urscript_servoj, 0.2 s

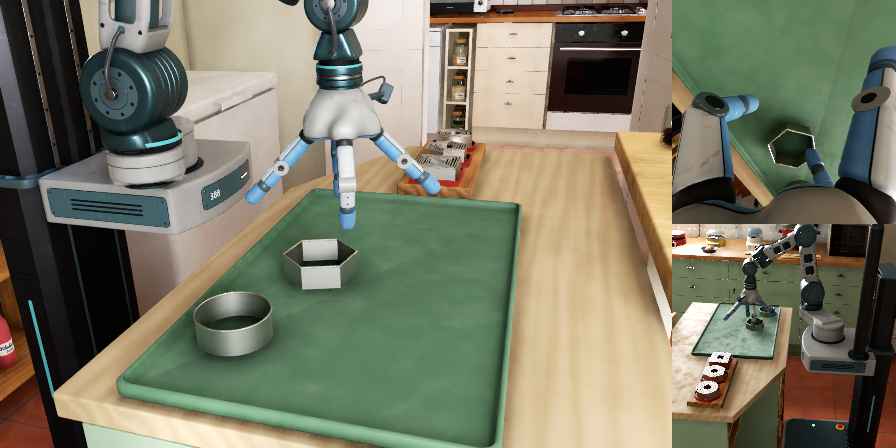R joints 60 -64 3 127 0 50 73, 435 -122 88, 1 0 -100, 36 -93 0, 95, tips 0 -57 157, 124 0 138, 0 57 158, -124 0 138. Torso joints 582. Base. Camera 673 -891 383, -29 88 -38, 95 30 -3
servoj([1.0530, -1.1246, 0.0471, 2.2146, -0.0028, 0.8741, 1.2771])
rq_move(104)
set_thumb([0.000, -0.057, 0.157])
set_index([0.124, 0.000, 0.138])
set_middle([0.000, 0.057, 0.158])
set_ring([-0.124, 0.000, 0.138])
set_torso([0.582])
set_base([0.000, 0.000, 0.0000])

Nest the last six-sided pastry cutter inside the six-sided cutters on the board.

servoj([1.1274, -1.0604, 0.0677, 2.2146, -0.0025, 0.8540, 1.1558])
rq_move(102)
set_middle([0.000, 0.058, 0.158])
set_ring([-0.124, 0.000, 0.139])
set_base([0.000, 0.000, -0.0002])
